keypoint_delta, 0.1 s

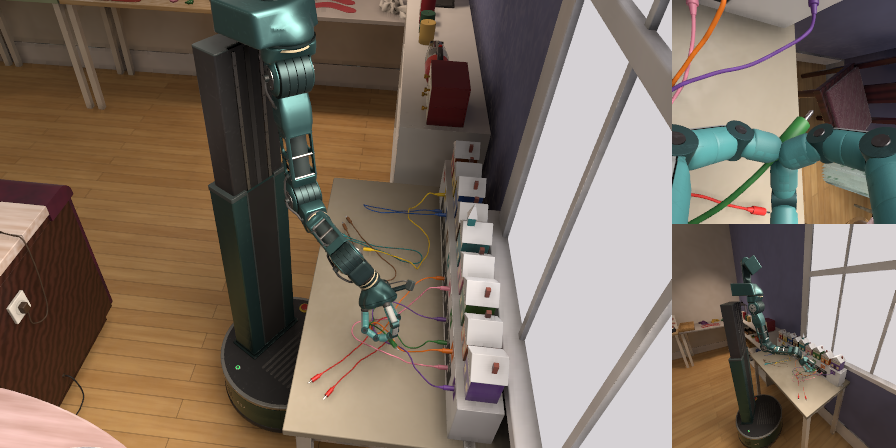R 158 1144 817, 30 67 -67, -60 -42 -69, 2, tips 0 -11 136, 5 3 133, -9 5 137. Base. Camera 1309, 1 67 74, 100 -2 0

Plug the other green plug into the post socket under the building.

R506507546538497525553499526t500510493i491495493m513492489 B500500500
